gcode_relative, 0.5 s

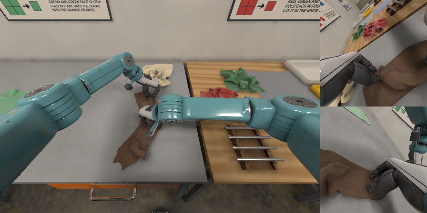R 475 46 838, 0 0 -100, 77 64 0, 20, tips 15 29 124, 21 64 125, 4 64 125. L 644 47 841, -2 5 -100, -34 94 5, 5, tips 15 -36 125, 21 -54 126, 4 -57 125. Base. Head 0 49. Camera 163 0 1318, 66 0 -75, 0 -100 0

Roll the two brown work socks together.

T1 G91 G1 X0.0 Y0.0 Z0.0 A0.0 B0.0 C0.0 S11.6
T1 M100 (thumb) 0.0 4.4 -0.9
T1 M100 (index) 0.0 -4.9 -1.3
T1 M100 (middle) 0.0 -3.4 -1.2
T2 G91 G1 X0.0 Y0.0 Z0.0 A0.0 B0.0 C0.0 S0.1
T2 M100 (thumb) -0.2 -1.8 -0.8
T2 M100 (index) -0.3 1.8 -0.7
T2 M100 (middle) -0.1 8.2 -0.1
